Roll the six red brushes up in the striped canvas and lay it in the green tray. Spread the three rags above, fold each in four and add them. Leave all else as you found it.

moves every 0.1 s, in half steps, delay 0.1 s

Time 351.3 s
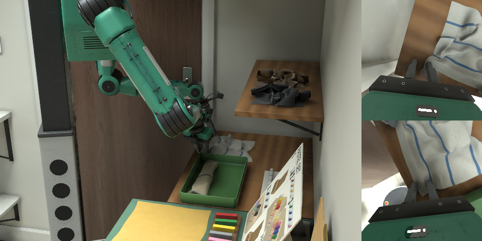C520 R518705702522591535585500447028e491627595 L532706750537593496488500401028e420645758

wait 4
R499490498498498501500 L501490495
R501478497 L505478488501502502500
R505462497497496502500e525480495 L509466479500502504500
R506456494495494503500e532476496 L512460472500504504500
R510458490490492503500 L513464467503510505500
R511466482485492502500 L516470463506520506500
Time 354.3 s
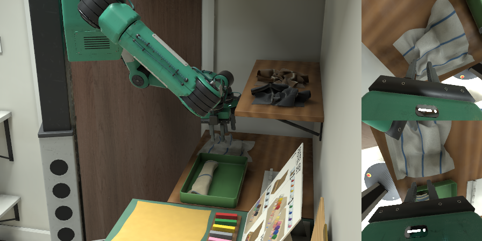C520 R532687688511599505596491472028e510611597 L547692723513599497413510453028e455638762

Le501500490
L500498500e492508470
Le485514449
Le483516438
Le484512436
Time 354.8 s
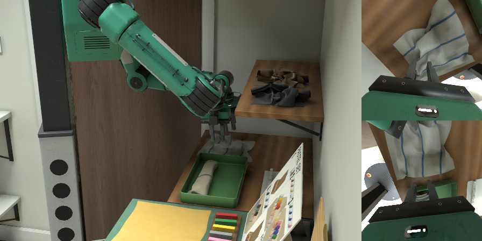C520 R532687689510599505596491472028e510611597 L547691723513599497413510452028e452641753

Le490506455
hold
hold
hold
Re489514501 L498498501
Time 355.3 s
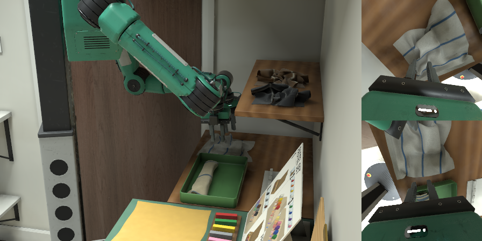C520 R532687688510599505596491472028e510611597 L547692723513599497413510453028e450642747

Re469534502
Re452550504
Re445552508
Re445552513
Re443550517
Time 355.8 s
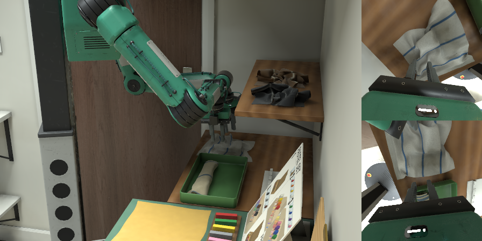C520 R532687689510599505596492473028e498622598 L547691723513599497413510453028e450642747

Re446544519
R497500499
hold
hold
hold
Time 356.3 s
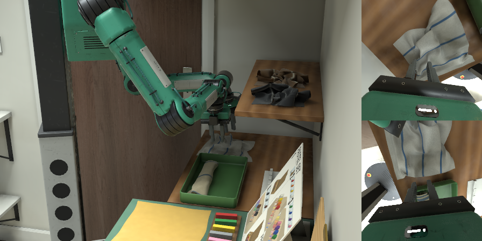C520 R532687688510599505596491472028e491628600 L547692723513599497413510453028e450642747

R495502503501500502492 L503502501501506497492
R489506509 L508504502502514496500
R483514514504498502500 L516506504503522494492
R478518517506498503500 L522508506505528493492
R476520518507498505500 L525510507504532491500
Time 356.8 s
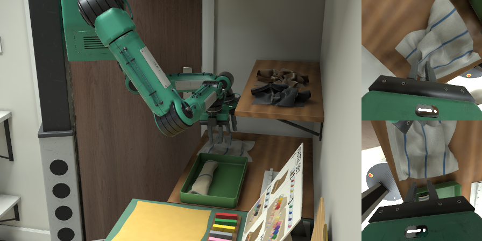C520 R529690691508599508596494473027e490629601 L551693724517599497407515466012e452641750

R477518520506496506500 L525510507504532491495
R477518520505496504492 L523512508504530491500
R476518518506498503500 L524512505504530491500
R476520518506498503495 L526512506505530493500
R478520517 L528514509506530494500
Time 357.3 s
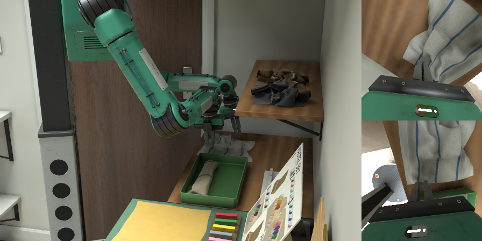C520 R523696696504599513597499475004e486632603 L558697725523597495403523494004e457638756

R480520518504498500500 L534516511506530494500
R482522517504500500500 L534520511506530494500
R483522514504500500500 L534520511507528496500
R486520512 L527520510505524497500
R491518508502500499500 L517516506503516498500
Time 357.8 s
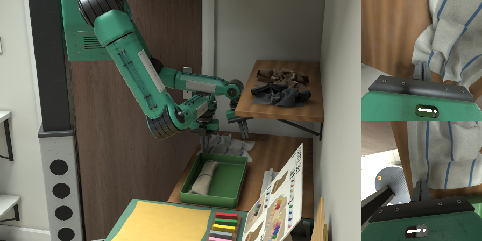C520 R519702700504599516597500476004e483634606 L566703728525597494406525521004e465634759

R495514503 L506512503
R497512502 L500508500
R497512499 L497510499
R497510499 L499508498
R499506498 L499506498
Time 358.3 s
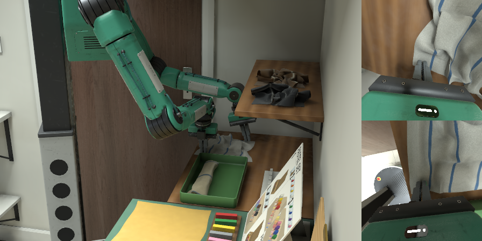C520 R519706701504599516597500476004e482635607 L567706729525597494406526523004e467633758

hold
hold
hold
R499502498 L497500499
L497502499
L500502500
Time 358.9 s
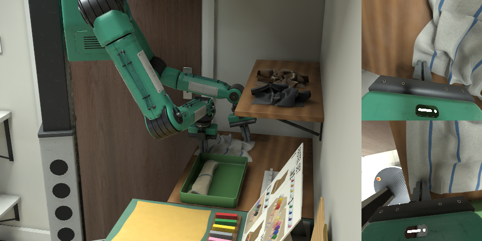C520 R519706701504599517597500476004e482635607 L567707729525597494406526523003e467633758

hold
L497502499
L497502499
hold
L504502502502500499500
R498502497 L510502506503500498500
L517502509506500499500
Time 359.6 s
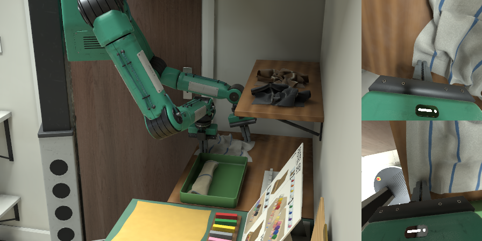C520 R519706701504599517597500476004e482635607 L568707729526597495406526524003e468633758

R499502494 L521500513508500498500
R498502492 L524500514510500497500
R498502492 L525500516510500497500
R496502493 L524500514510500497500
L523500517510500497500
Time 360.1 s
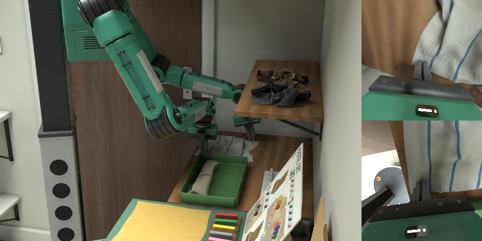C520 R519706700504599517597500476004e482635606 L574707732527596502407526526003e473630756

R497504495 L525500516510498497500
R497504495 L524500514510498497500
R498502492 L519500510508500498500
L514502508506500499500
L506502506504500500500
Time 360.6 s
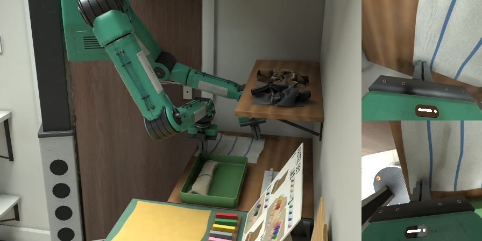C520 R518706699504599517597500476004e482634605 L580707736529595509407526527004e479627754

hold
hold
hold
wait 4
R499498498500500500524 L496496500500500500525
R502492499 L493492500
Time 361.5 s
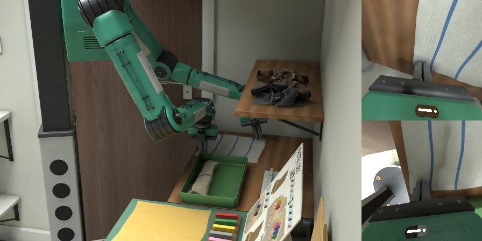C520 R518706699504599517597500476011e482634605 L581706736529595510407525528011e479626754

R504482500498500501500 L489484497
R507474500497500499500 L485480497498500501500
R516474500497500499500 L476474495497500502500
R526476501 L465476495495500507500
R539480500497500502500 L452482493495500512500e476514507
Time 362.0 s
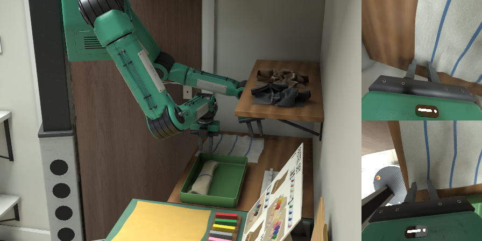C520 R522701699504599515597500476028e485633605 L576701735527596508407524527028e474629757

R549482502497500502500 L446484494496498514500
R556484500496500500500 L439486494496498516500
R555484499 L440484495496498516500
R555486499497500499500 L439484494496500516500
R553486500497500502500 L440486495496500516500
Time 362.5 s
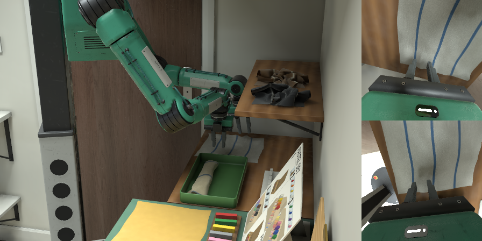C520 R537697699503599512597500476028e493629610 L561698733513599504404512525028e466633761

R545486502 L451488496496498514500
R531490501 L464492498498498508500
R515496498 L480494498
R503496498499500498500 L492496498499500503500
hold
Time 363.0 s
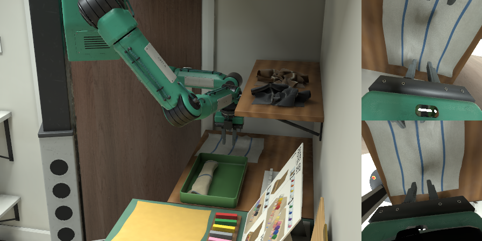C520 R544695699502599510597500476028e497626614 L553696733506600502403506524028e462635762

hold
hold
hold
hold
L500498500
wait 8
Le498504485
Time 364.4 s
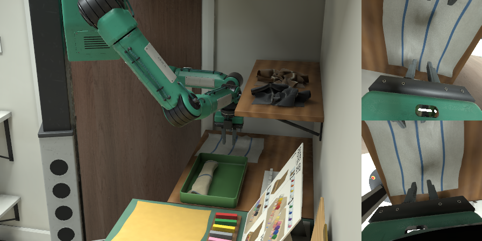C520 R544695699502599510597500476028e497626614 L554696733506600502403505524028e463634762

Le492512461
Le486516443
Le486516435
Le489512433
Le492508433
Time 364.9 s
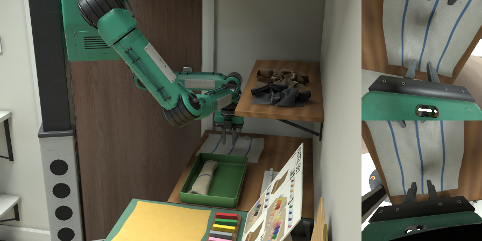C520 R544695699502599510597500476028e497626614 L554696732506600502403505524028e459638748

L498498501e496502452
hold
hold
hold
R498506501498500501500 L500506500
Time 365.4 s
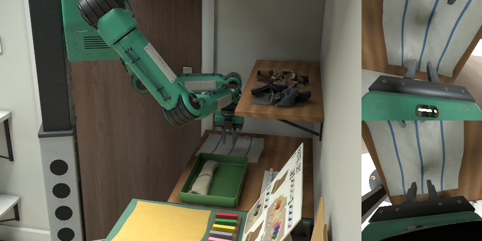C520 R544695699502599510597500476028e497626614 L554696733506600502403505524028e458639742

R497514499496500500500 L500512500499500503500
R497522499492500502500 L498522501
R497526499490500503500 L499526503499500505500
R499528498488500502500 L499530503497500506500
R498528501489500501500 L501528502499500505500
